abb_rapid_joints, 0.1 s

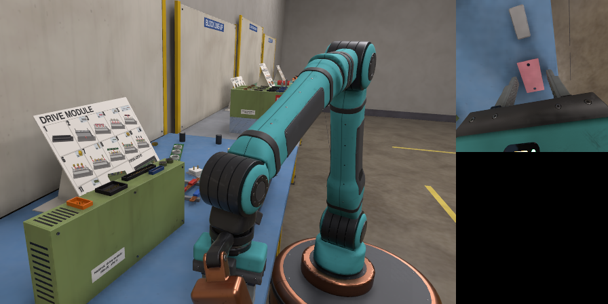R joints -66 16 96 0 67 -19, 365 671 24, 0 0 -100, -100 9 0, 58. Camera 297 1130 433, 16 -95 -28, -98 -18 4
MoveAbsJ [-65.7,16.2,96.3,-0.2,67.3,-19.0], vmax, fine, tool0;
g_MoveTo 57.7;

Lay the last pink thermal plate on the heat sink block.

MoveAbsJ [-65.7,16.2,96.4,-0.2,66.9,-19.1], vmax, fine, tool0;
